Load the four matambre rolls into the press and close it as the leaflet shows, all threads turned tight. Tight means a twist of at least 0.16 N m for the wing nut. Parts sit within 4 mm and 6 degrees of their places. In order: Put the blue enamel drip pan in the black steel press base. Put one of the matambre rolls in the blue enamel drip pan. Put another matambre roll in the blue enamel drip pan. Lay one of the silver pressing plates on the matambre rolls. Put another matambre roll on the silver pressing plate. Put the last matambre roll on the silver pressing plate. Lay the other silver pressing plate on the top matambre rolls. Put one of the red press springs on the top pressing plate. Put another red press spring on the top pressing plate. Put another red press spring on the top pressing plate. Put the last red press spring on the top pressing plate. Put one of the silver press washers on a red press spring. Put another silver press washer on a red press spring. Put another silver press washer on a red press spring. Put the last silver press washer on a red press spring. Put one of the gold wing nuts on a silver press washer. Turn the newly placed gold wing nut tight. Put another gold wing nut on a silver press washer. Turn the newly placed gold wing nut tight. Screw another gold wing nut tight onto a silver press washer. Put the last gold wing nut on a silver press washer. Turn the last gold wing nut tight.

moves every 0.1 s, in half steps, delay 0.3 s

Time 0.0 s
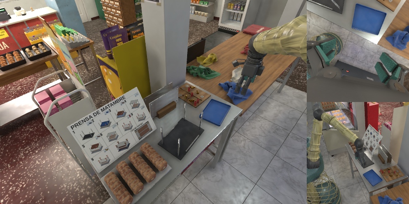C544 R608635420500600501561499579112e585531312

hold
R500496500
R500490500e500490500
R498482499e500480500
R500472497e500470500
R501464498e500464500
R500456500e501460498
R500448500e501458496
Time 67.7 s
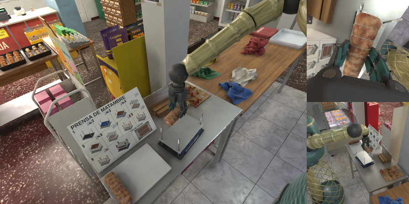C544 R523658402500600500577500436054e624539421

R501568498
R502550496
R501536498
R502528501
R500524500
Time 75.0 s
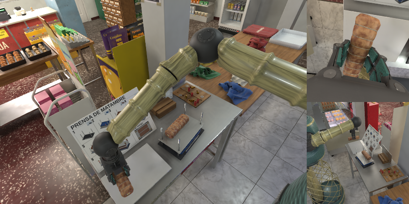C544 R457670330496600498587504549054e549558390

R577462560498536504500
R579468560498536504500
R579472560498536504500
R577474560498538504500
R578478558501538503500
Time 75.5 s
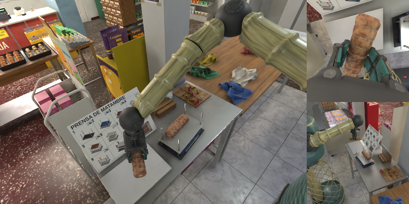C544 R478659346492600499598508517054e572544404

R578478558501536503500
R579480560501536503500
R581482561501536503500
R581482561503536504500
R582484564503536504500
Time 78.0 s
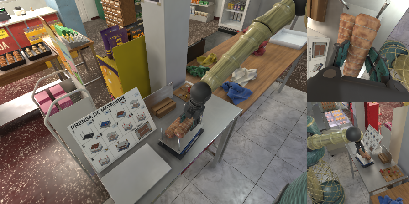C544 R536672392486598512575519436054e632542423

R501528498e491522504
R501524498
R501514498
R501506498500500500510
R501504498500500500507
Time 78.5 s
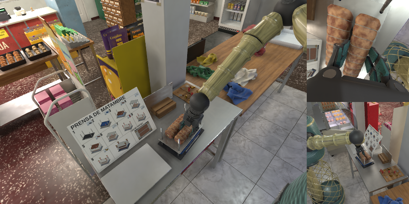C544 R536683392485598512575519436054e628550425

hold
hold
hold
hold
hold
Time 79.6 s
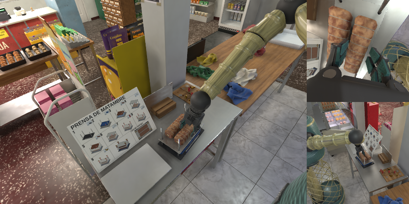C544 R537676392485598512575519436061e632545424

R450458585494506495500
R452464586496508495494
R451464587496508495500
R448468588495508493500
R448470588495508493500
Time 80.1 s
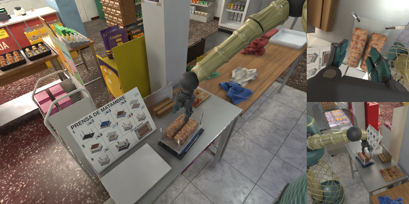C544 R526663411491599508572512431058e631540422

R448472590496508495500
R450474589496508495500
R450478589496506495500
R451488583497506496500
R458502570499506497500
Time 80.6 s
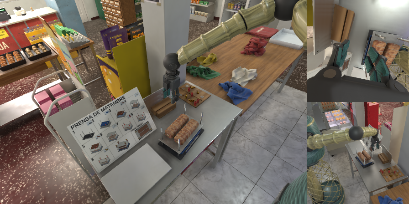C544 R513655436497600502567503426055e622544423

R474520543
R489530517
R500522504502500501500
hold
hold
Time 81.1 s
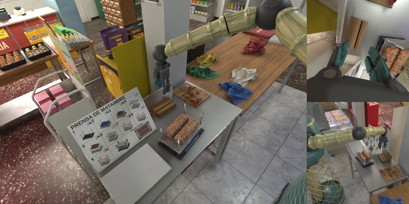C544 R503657451500600500564500423055e611552423

hold
hold
hold
hold
R499498497
hold
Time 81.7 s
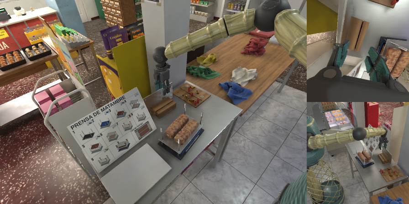C544 R504658451500600500564500423055e611552423

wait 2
R491490504
R477482511500500500469
R455494522
R437514531
R440532530501502498500
R455544522
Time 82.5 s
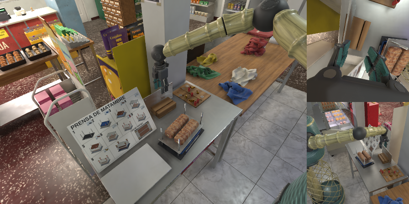C544 R499656454500600500564500423032e606554422

R476550512502500501500
R494550504
R502546501
R501540498
R498522499
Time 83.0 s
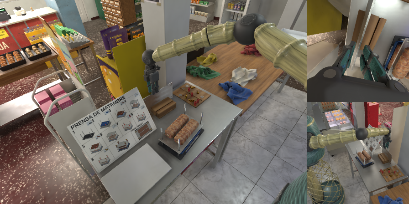C544 R489668459500600500563499423024e593565420

hold
R501498498
R501500498500500500476
hold
hold
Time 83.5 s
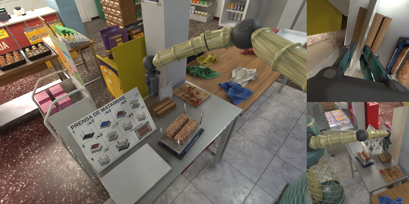C544 R488673459500600500564500423024e592568420

hold
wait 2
R501478498
R501454498
R500432500
R502424496
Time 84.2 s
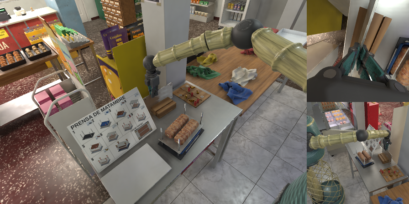C544 R489673459500600500564500423005e593567420

R514414487502500501500
R527410478505500503500
R545422464514498512500e583416504
R558440451521496520500
R562460444524498523500
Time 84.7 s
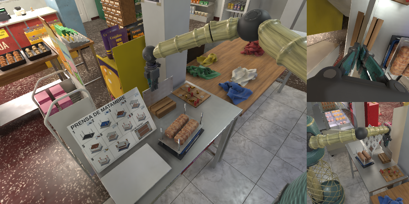C544 R491654458499600501563501423005e601554421

R557474441524498523500
R550486440524496523500
R548490441525496522500
R546494440523498521500
R543498441523498521500e559494499
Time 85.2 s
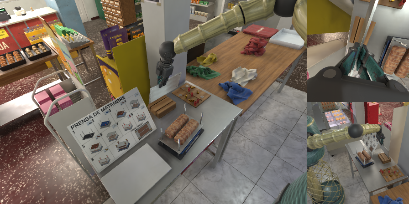C544 R506643444478595522562531428005e629535420

R539502441525498522500
R535504444524496523500
R533506443526496524500
R533508440526496524500
R529510438526496524500e541580521
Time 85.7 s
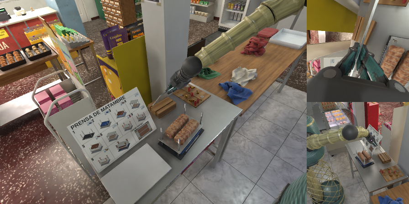C544 R518643428457580542554560440005e646535421

R526510439525496526500e529584519
R526514439525496526500e514578516
R525514438526496524500e497574514
R522516435528496525500e479574514
R520518434528496525500
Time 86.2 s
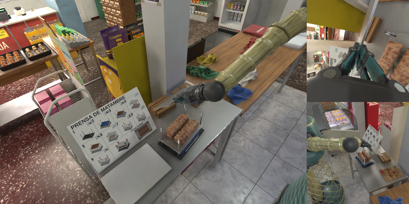C544 R526646412439555556538583459005e655555426

R519524431526496524500
R517528430526496524500
R514536429526496524500
R511542429524496523500
R505544446521498520500
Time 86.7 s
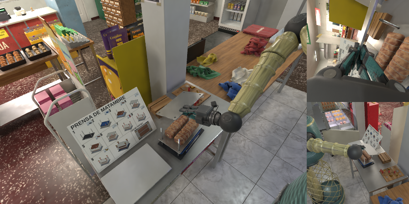C544 R533652394427525564517597482005e645577430

R501540467515498514500
R501524485507498508500
R502506496
hold
R498498499504500500500
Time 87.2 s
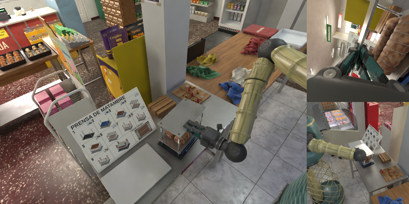C544 R535663380424500565499600500005e630597429

R498498499
R498498499
R496506498504500502500
R496514495505498503500
R497510496
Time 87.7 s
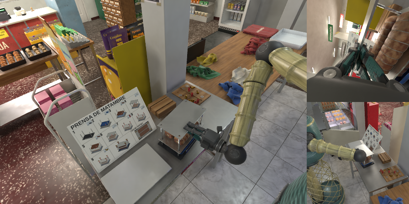C544 R535664380424499565499600500005e629597429

R498500499504500502500
hold
R501496498504500502500
hold
hold
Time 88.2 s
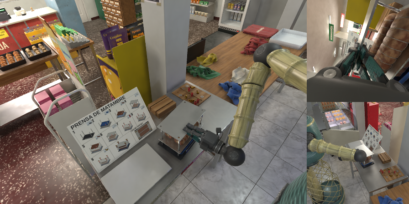C544 R534666380423497564498600502005e628599428

R501500498501500498500
R501500498498500495500
R501502498
R500504500
R498506499
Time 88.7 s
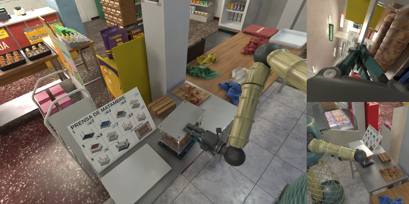C544 R535666379423500564500600500005e628598428

R498504499
R498502499
hold
hold
hold
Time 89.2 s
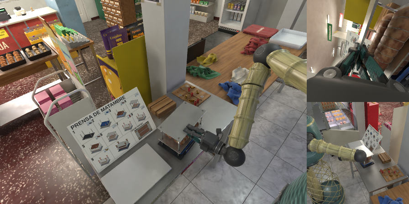C544 R535668379423500564500600500005e628599428

R500512500
R500526500
R498532499
R498530499
R498524499
R500518500
